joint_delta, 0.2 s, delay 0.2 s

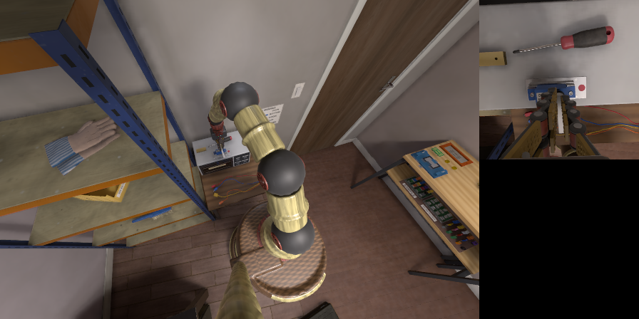R joints -10 37 32 75 0 35 10, 658 108 87, 0 0 -100, 0 -100 0, 6. Torso joints 439. Base. Camera 44 174 1002, 46 -15 -88, -30 -95 0

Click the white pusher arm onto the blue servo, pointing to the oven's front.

R499512503494500492501502 B500500500
